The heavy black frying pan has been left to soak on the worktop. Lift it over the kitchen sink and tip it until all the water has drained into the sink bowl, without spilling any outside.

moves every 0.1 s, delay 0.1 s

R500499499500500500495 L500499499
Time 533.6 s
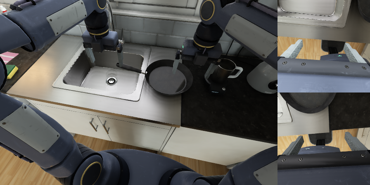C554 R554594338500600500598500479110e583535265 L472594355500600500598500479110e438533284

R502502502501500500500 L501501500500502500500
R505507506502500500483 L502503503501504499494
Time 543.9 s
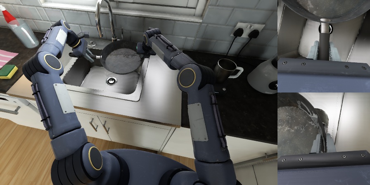C554 R513639420486587548599514504013e550580319 L433642416540591512503511401026e424580332

hold
hold
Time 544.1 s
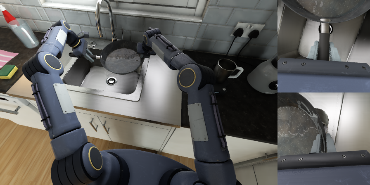C554 R513639420486587548599514504013e550580319 L433642416540591512503511401026e424580332

R500496498502499498500 L502495500502500500500
R499496498503499497500 L502494502503501500500
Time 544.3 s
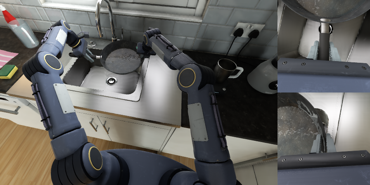C554 R513639420485587548599515504013e550580319 L433642416540591512503511401026e424580332

R499494499505500496500 L501494503505501500500
R498493500507500496500 L501494504507501499500
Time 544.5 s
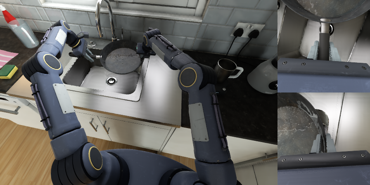C554 R513639420486585550599514504013e551579318 L433641417540591514503514401026e424580332

R498492500508500496500 L500493505508501499500
R498492500508500496500 L501493505508501499500
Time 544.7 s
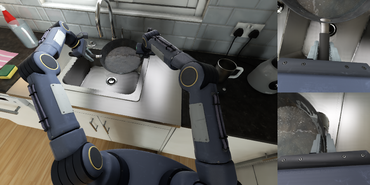C554 R512638421487582556599513503013e551576317 L432641419541589520502521402026e422578330

R498491500508500496500 L501494505508501499500
R497492499508501496500 L500494505508501499500
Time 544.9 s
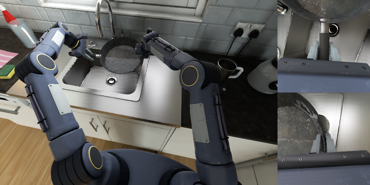C554 R512637422489579561599512503013e550573315 L432641420542587524501526404026e420577329

R497492499508501496500 L500494505508501499500
R497492499508500496500 L500493505508501499500
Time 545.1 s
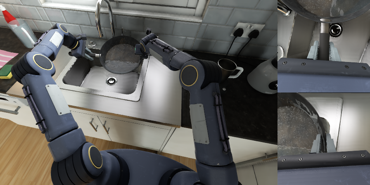C554 R511636422490576564599511502013e549572315 L431641421543586528501530405026e419577328

R497492499508500496500 L500493505508501499500
R498492499508501496500 L501493505508501499500
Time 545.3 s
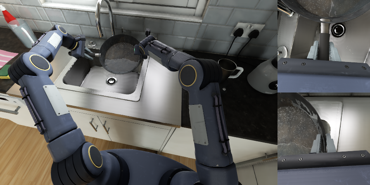C554 R511635422491572569599510503013e547569313 L431641423544583533500537407026e417577326

R497491499509501495500e485494494 L500493505509501499500
R496490499510501495500 L500492506510501498500
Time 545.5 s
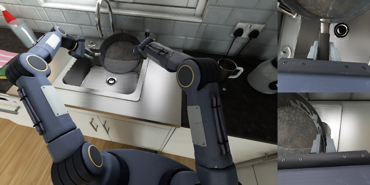C554 R510634423492568573600509502013e546568312 L430641424545581537500541409026e416577326

R496489500510501495500 L499492508510501498500
R496488501510501495500 L499491509510501498500
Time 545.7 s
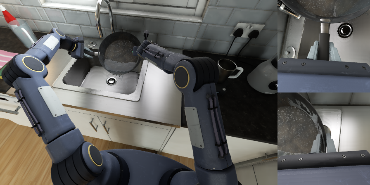C554 R509632423495562579600507502013e540566309 L430640426547577543500549413026e414577324

R495488502511501495500 L499490509511501498500
R495488501511501495500 L498490509512501498500
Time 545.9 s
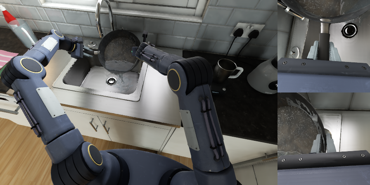C554 R508631424496555583600505501012e534565307 L429639428548573549500556417026e412578323

R495489500511501495500 L498490508512501498500
R495489499511502495500 L498490508512501498500
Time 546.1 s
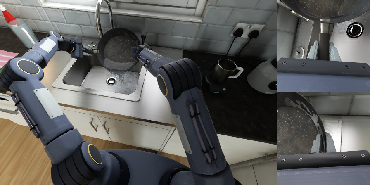C554 R507629425497549587600504501012e526566304 L428638430550568554500562422026e410580323

R495490499511502494500 L498490508512501498500
R495490499511502494500 L498491508512501497500
